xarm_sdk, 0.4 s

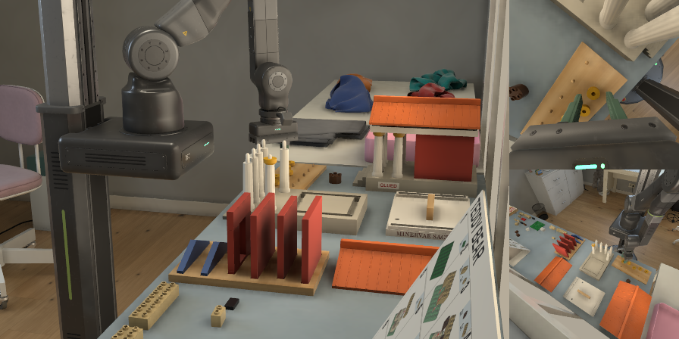R 330 96 50, 0 0 -100, -76 -64 0, 44. Base. Camera 757 -1552 521, -27 93 -27, 96 27 -1
arm.set_servo_cartesian([330.2, 96.3, 50.4, 179.8, 0.0, -49.8])
arm.set_gripper_position(342)
base.move(0.0, 0.0, 0.0)

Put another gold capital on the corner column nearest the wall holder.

arm.set_servo_cartesian([330.7, 98.3, 26.6, 179.8, 0.0, -49.8])
